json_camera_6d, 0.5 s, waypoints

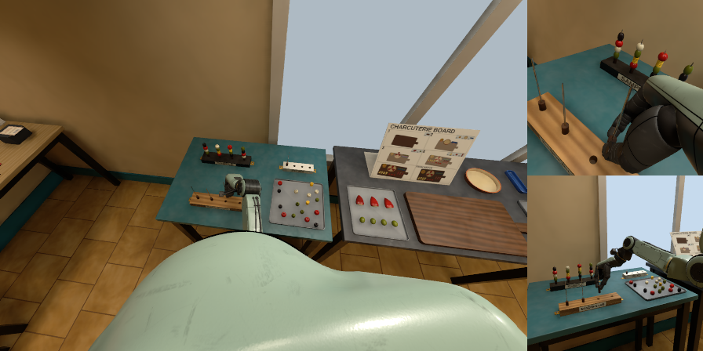R -181 87 948, -36 60 72, -23 -80 55, 0, tips 19 43 148, 22 69 150, 8 54 76, -13 51 67. Base. Camera 927, 0 -56 -83
{"arm": {"position": [-0.181, 0.087, 0.948], "rotation": [-0.904, -0.030, -0.426, -0.232, -0.803, 0.549], "gripper": 0.000, "thumb": [0.019, 0.043, 0.148], "index": [0.022, 0.069, 0.150], "middle": [0.008, 0.054, 0.076], "ring": [-0.013, 0.051, 0.067]}, "base": [0.000, 0.000, 0.000]}

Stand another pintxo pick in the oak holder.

{"arm": {"position": [-0.189, 0.096, 0.950], "rotation": [-0.901, -0.034, -0.433, -0.232, -0.806, 0.544], "gripper": 0.000, "thumb": [0.021, 0.055, 0.145], "index": [0.024, 0.058, 0.146], "middle": [0.008, 0.054, 0.076], "ring": [-0.013, 0.051, 0.068]}, "base": [0.000, 0.000, 0.000]}
